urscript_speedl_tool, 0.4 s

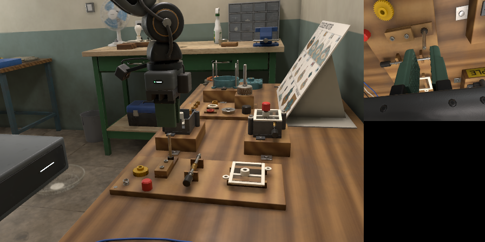R -37 199 626, 0 100 0, 24 0 97, 18. Base. Camera 308, -2 31 95, 100 5 0

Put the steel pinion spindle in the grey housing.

speedl(in_tool([0.002, 0.000, 0.035, 0.00, 0.00, 0.00]), a=5)
rq_move(206)
set_base([0.000, 0.000, 0.000])
